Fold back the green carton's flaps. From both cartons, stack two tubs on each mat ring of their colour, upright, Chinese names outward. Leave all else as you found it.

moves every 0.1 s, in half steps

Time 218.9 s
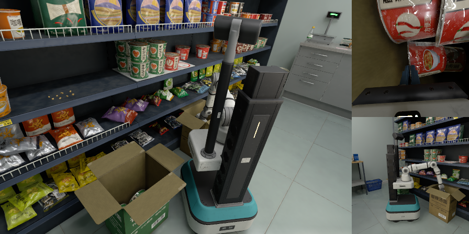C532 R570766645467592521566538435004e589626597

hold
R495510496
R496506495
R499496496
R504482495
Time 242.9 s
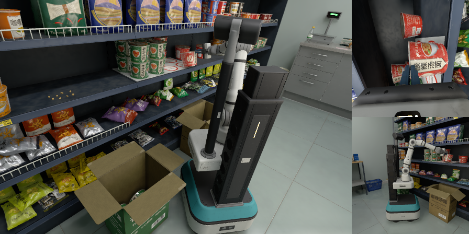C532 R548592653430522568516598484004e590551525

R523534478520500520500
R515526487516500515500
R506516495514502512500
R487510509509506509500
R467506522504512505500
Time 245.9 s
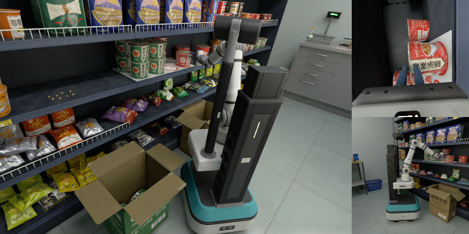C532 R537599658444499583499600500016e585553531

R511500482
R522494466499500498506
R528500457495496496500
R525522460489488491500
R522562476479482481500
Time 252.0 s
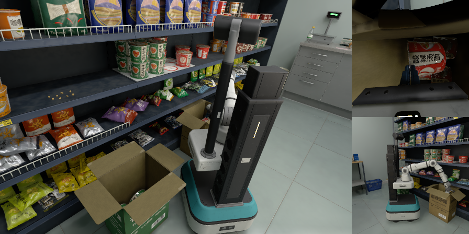C532 R596746663470591528566541437004e605619595

R509394481
R502386486502500503500
R499380488
R497378492501500502500
R497378492501500502500
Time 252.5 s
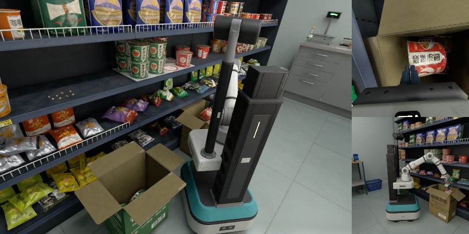C532 R596716660468590530565544438004e605595584

R499378491502500503500
R500378490505500506500
R503376490509500509500
R507376490511500512500
R511374487515500517500
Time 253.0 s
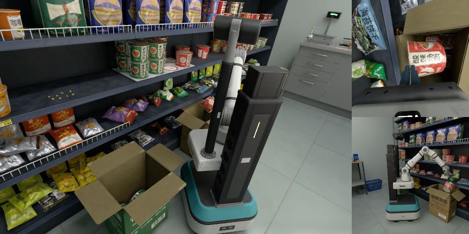C532 R597685657462585536562552441004e604576568

R512374486517500520500
R505372486517500517500
R495372486514500512500
R481374484509500509500
R470376482506500505500
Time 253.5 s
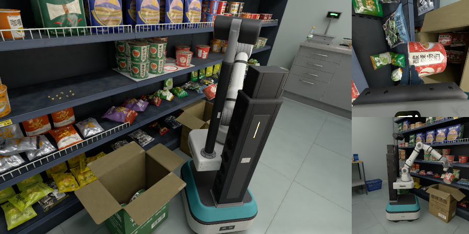C532 R596652653452575545554566448004e604562550

R462376478505500504500
R461376477
R460378475
R458380476503502500500
R457378475504502502500
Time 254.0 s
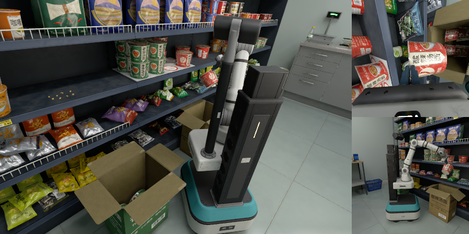C532 R585621646452574548553568449004e597553532

R457378475504502502500
R458378476502502503500
R456378480502502503500
R455378483505502504500
R453378487505502504500
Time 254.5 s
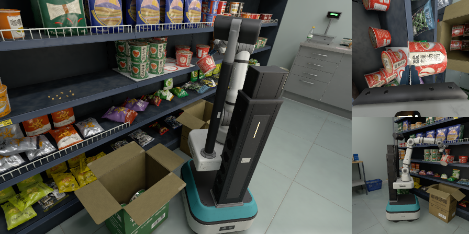C532 R574589641452571551551570450004e593549520

R450378497504502505500
R448380506504500505500
R445386516505498506500
R441394521508496507500
R444414526505496506500
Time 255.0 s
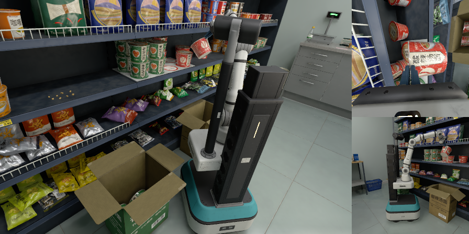C532 R559560643448568552548574452004e591550524

R452434525504496505500
R468458521
R483478510502498503500
R492490503
hold
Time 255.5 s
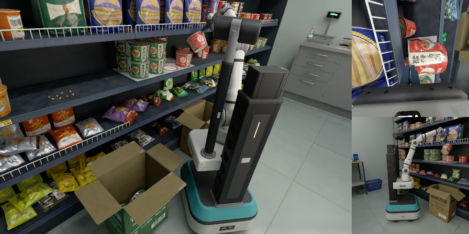C532 R553552647446566552547575454003e589553532

hold
hold
R496502508505500504500
R489508518508500507500
R478516528513500515500
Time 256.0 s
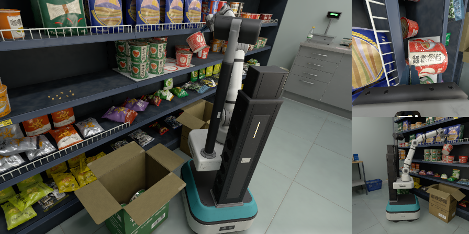C532 R552553649444562554545578457004e589553532

R472520533519500519500
R477522526517500517500
R485522516511500512500
R493520508
R497516500504500505500
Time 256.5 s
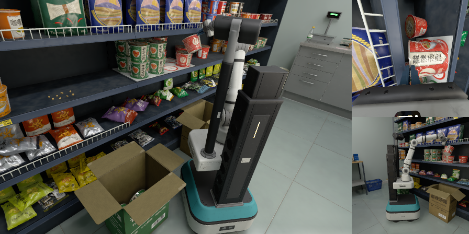C532 R547559655437550560536587466003e589552530

R507514492509500509500
R514518485511500512500
R522524479515500517500
R526528474518500521500
R529532472520500525500
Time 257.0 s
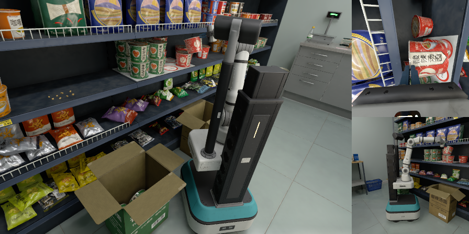C532 R552563649431530566521595479004e591549519

R527534473519500523500
R527530476520500520500
R523524481519500519500
R508518494515502514500
R490512507509506509500
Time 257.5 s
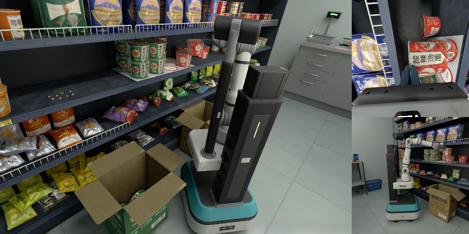C532 R557569645429507570505600495003e592548513

R470506520505512504500
R457502529501518502500
R448502533501522502500
R443502534501524502500
R443500534501526502500
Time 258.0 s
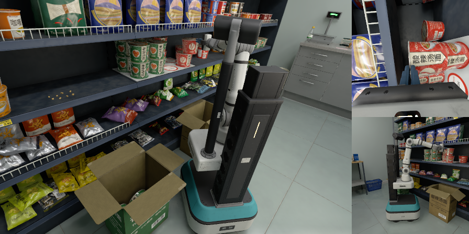C532 R545569653443504582503600496003e589548514

R445500530500526500500
R453504524501522502500
R462510515504516502500
R477514509505508504500
R491510504504504502500
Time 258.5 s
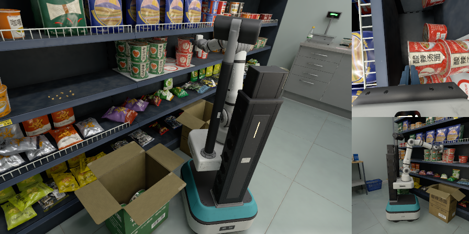C532 R535571658456501590500600499003e585549518

R498504501
R498504501500500500500
hold
hold
R500500500500500500500
hold
hold
hold
R500500500
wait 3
R500500500500500500513
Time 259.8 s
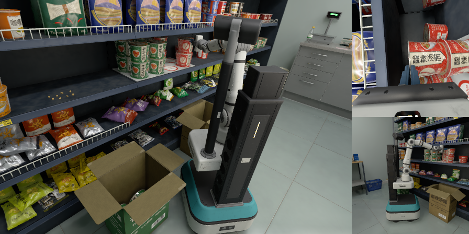C532 R535571658456500590500600500003e585549518

hold
hold
hold
hold
R502500496
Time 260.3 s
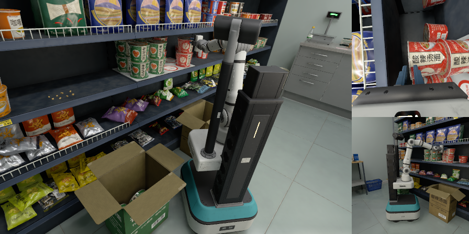C532 R535571658456500590500600500016e585549518

R504502492499500498500
R510508480497500500500
R518516464497500502497
R523526461489498513500
R522538472476498525500
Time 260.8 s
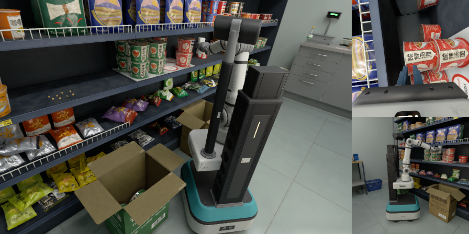C532 R539576651456503590494600494013e587548512

R517546490464498539500
R514546499457498546500
R512544506454496549500
R511544509452496550500
R513546511448498555500
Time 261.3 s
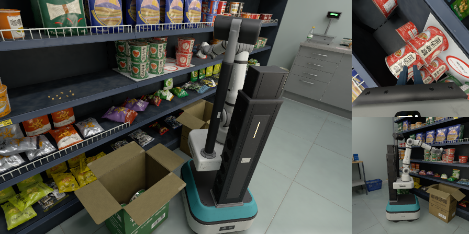C532 R543588651449518584457579457013e588548514

R511548509445498560500
R511554509440496564500
R513558511435496567500
R509560513440496564500
R501558514451498551500
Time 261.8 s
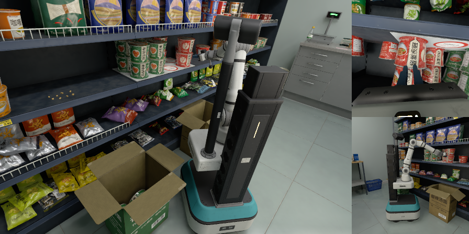C532 R546602654433526570431515429013e589551526

R488556521468498534500
R477550526
R471542528
R470526527500500500500
R468512528
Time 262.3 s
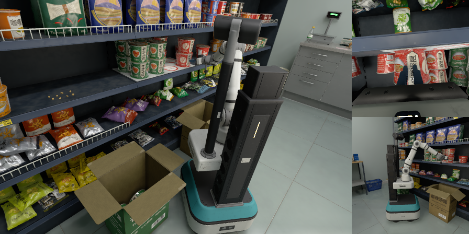C532 R539613661430526566431500427013e587555539

R466504532
R460502537
R453500544
R450500547
R451500548
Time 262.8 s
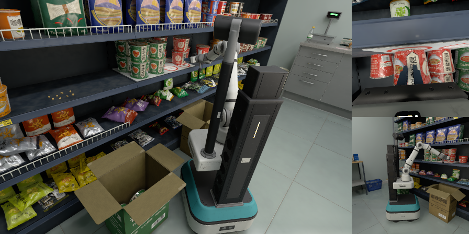C532 R528613672430526566431500427013e583560548

R451498548
R449498549
R450500547
R453500544
R458500538
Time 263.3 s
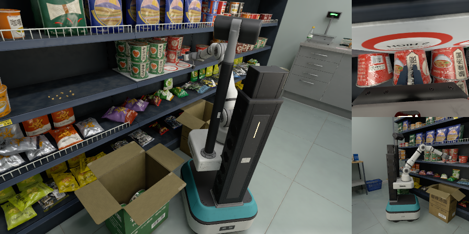C532 R516613684430526566431500427013e577567558

R466500532
R475498523
R483498515
hold
R497500502
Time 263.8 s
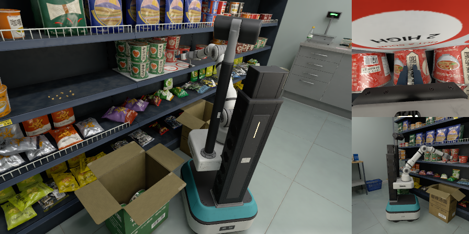C532 R511612688430526567431500428014e574571562

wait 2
R502500499500500500503
R506498495
R515494487
R537488466
R560482444
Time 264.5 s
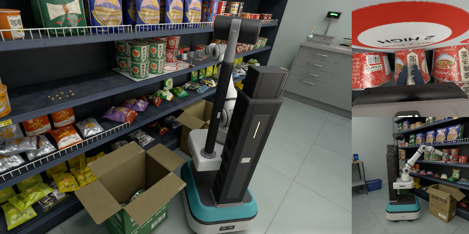C532 R514612685430526567431500428017e576569559

R582476425
R591476414
R596476408
R595478406499498498506
R583498410500494490500
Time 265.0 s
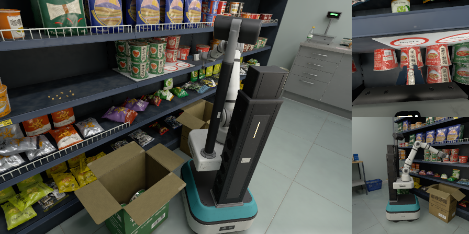C532 R537606663430526567431500428017e587555539

R565522416500486480500
R537566428500474463500
R518606440502462449500
R511632450501454440500
R514642455501450440500
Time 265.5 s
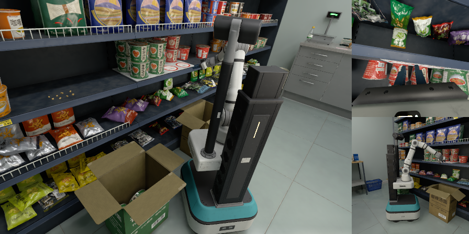C532 R547625645429550550455522413023e590553534

R525642462498448442500
R531642468496448446500
R540638473495448452500
R545636477494448455500
R552634479492450459500
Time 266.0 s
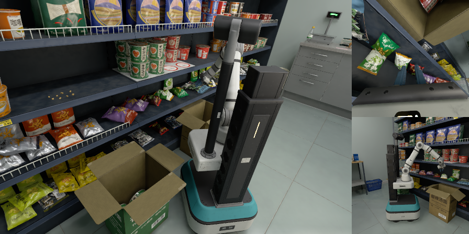C532 R556661637444581517511528405023e590561551

R554630483491450460500
R558630485490450463500
R561628488488450467500
R562626490488454469500
R559624492488456474500
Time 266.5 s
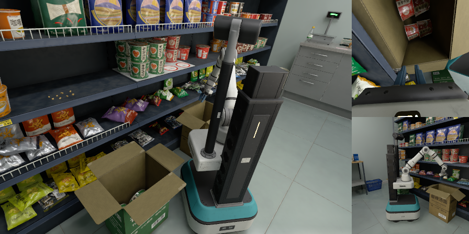C532 R571695634470595489558509419023e589578571

R546622491490466480500
R531620495493476488500
R516618498497488492500
R506616498
R502616499
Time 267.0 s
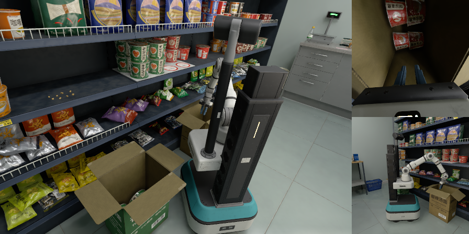C532 R579727633484596479572497431023e589598587

R500614500
R500616500
R499616498
R499616498
R500614500
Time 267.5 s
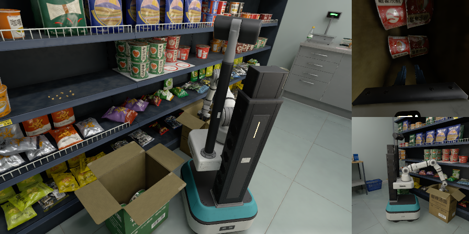C532 R578757633484596479572497431023e589622596

R500608500
R500598500
R500570497
R502542499
R501516502
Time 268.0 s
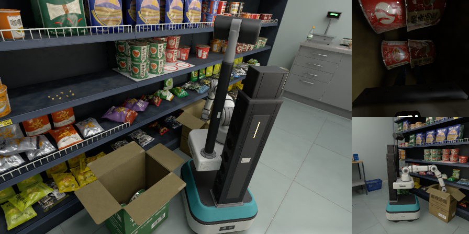C532 R579779633484596479572498431023e589641599

hold
hold
hold
R498510497
R495522494
R492542489
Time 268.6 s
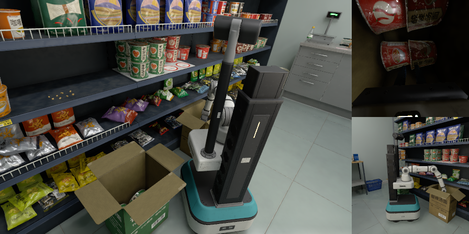C532 R578782632484597480572498431023e588644600

R491556487
R491562487
R492556489
R491542491
R492532493
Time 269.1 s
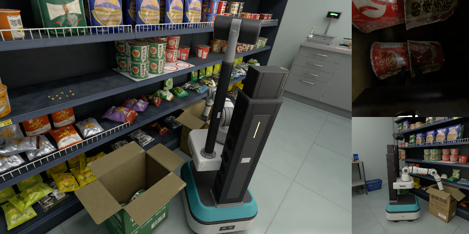C532 R576796629484596479572498431023e587656599

R495522494
R498516497
R498516497
R498516494500498500477
R498514494
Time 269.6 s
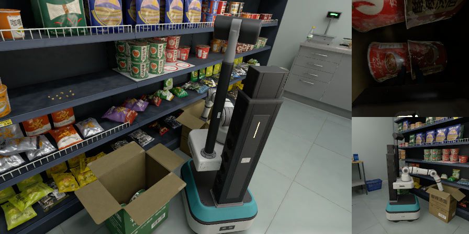C532 R575798629484596479573498431022e586659599

hold
hold
hold
hold
hold
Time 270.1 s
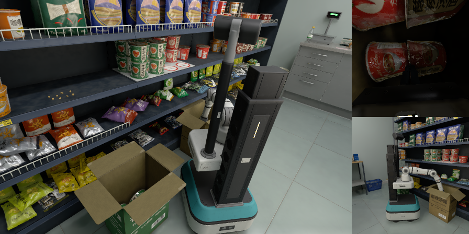C532 R575798629483596479573498432003e586659599

hold
hold
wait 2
R499514496
R499510496
R502500496
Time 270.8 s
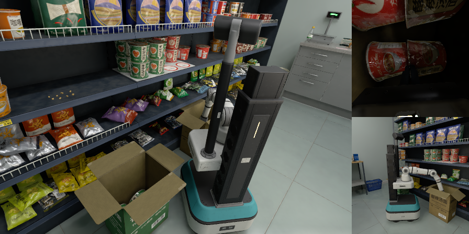C532 R575798629483596479573498431004e586659599

R502484499
R501458502
R501432504
R501420504
R501414504499500498500
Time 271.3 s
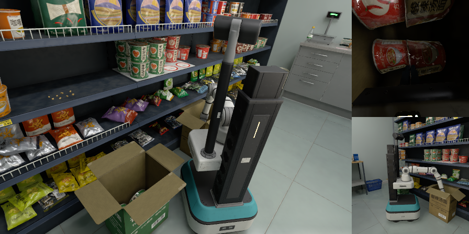C532 R575786629484597480573498431003e586646600

R501410504
R501408504
R499402506502500503500
R498394507508502507500
R497384510511502509500
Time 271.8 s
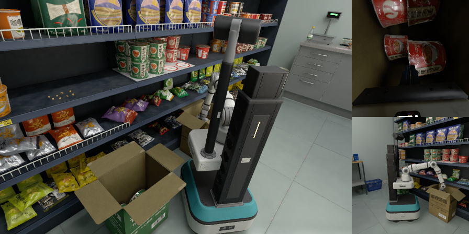C532 R575762630482597483572501431004e587623597

R499380508515500511500
R497376510518500511500
R499376508518502511500
R497374510517502513500
R497374510517500513500
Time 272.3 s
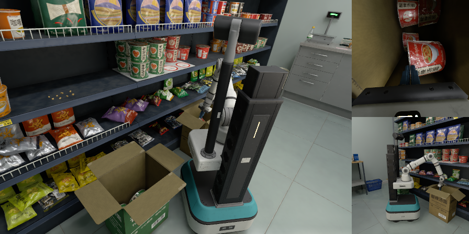C532 R574730632472596498571519432004e590595584

R497374510519500513500
R499374508519502513500
R501374504519502513500
R503374498521502515500
R510372490525502517500
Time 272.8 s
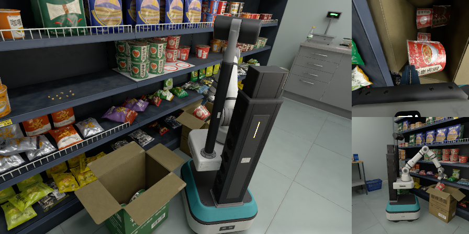C532 R574697634461591516566540436004e594572565

R513372483527504520500
R513372478527504520500
R508374474526504518500
R494376472522506513500
R478378469516506508500
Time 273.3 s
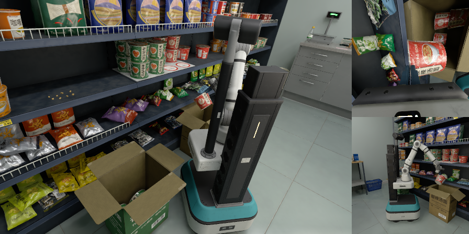C532 R576664628449577538556563446004e596555539

R460380465509504506500
R450382462508504504500
R446384460507504502500
R445384461505504504500
R442384465505504504500
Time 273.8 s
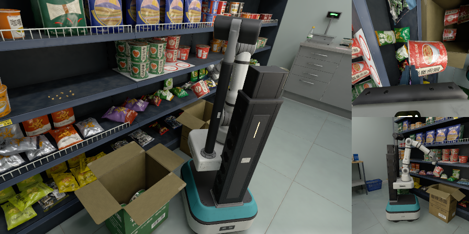C532 R564634618448573545551569448004e591548510

R439384468506502505500
R438382473508502504500
R437382482508500504500
R435384493507500502500
R432386505505500504500
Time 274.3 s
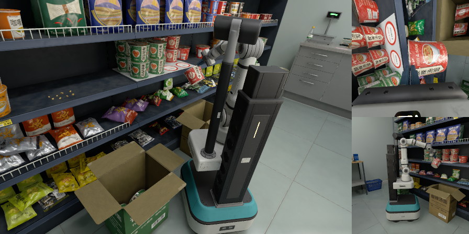C532 R548603612447569550549573451004e592547492

R429390517505500504500
R427398529505498504500
R433416534
R442436532504500502500
R462460523
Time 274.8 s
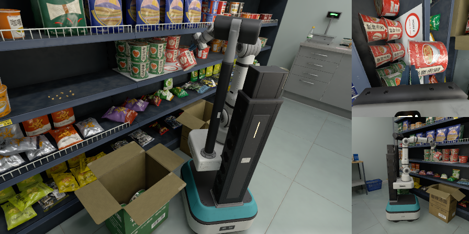C532 R530580619446567552548575454003e590547500

R479478513
R492492506
hold
hold
hold
R489502508501500502500
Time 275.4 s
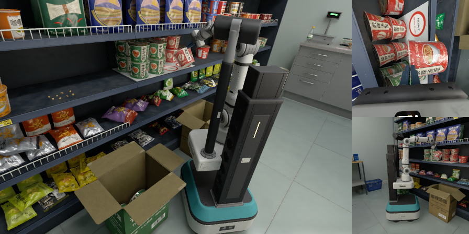C532 R527577620446566552547575454003e589547502

R475506520502500503500
R454514536506500505500
R440518544509500509500
R437522543511500512500
R448522538512500513500
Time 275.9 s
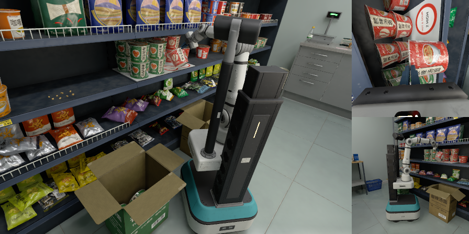C532 R516581629442560556543580458003e586548511

R469522525511500512500
R483522515509500509500
R495520504506500505500
R502516496505500506500
R511512487507498510500
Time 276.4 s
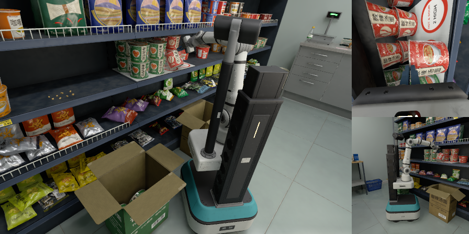C532 R511586633438551560537586465003e585548513

R516516481512498513500
R521520477515500517500
R522524476515500517500
R523526478515500517500
R523528478515498517500
